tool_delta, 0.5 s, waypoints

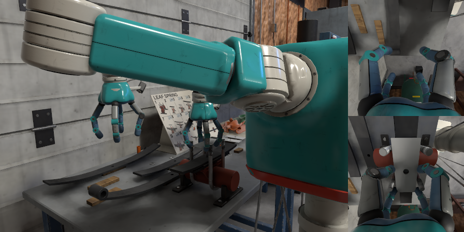R 82 222 771, 1 100 0, 10 0 -99, 62, tips 0 -37 123, 38 0 123, 0 38 123, -37 0 123. L -142 152 645, 1 100 1, 99 -1 10, 77, tips 0 45 123, 45 0 123, 0 -45 123, -44 0 123. Base. Camera 381, 0 17 98, 100 3 0

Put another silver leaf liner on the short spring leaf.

R499500506500500500485t500506499i492500498m500492499r508500499 L500500500500500500499t500500500i500500500m500500500r500500500 B500500500
